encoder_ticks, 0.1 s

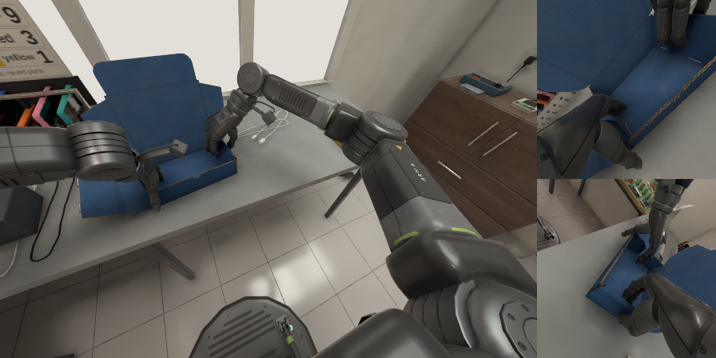R joints 96 32 -78 72 110 -73 -66, 604 -104 46, 14 0 -99, -18 98 -2, 16, tips 16 33 123, 22 64 125, 7 64 124, -10 43 56, -22 42 51. L joints 126 28 -119 109 74 -64 86, 525 91 26, -17 4 -98, -99 -1 17, 96, tips 10 6 124, 21 -103 125, 3 -109 124, -11 -100 123, -28 -103 103. Torso joints 140. Base. Head -24 40. Camera 185 -35 446, 53 -31 -79, -40 -91 9
3146,2411,1163,2871,3301,1216,1293,16,16,33,123,22,64,125,7,64,124,-10,43,56,-22,42,51,3484,2364,689,3294,2891,1316,3025,96,10,6,124,21,-103,125,3,-109,124,-11,-100,123,-28,-103,103,140,0,0,2048,1774,2504

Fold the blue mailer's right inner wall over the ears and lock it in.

3109,2422,1204,2845,3355,1216,1232,1,19,64,108,21,46,118,5,48,116,-10,43,56,-22,42,51,3480,2362,689,3286,2903,1317,3013,93,10,4,124,21,-105,124,1,-105,126,-8,-100,123,-29,-104,103,140,0,0,2048,1774,2504
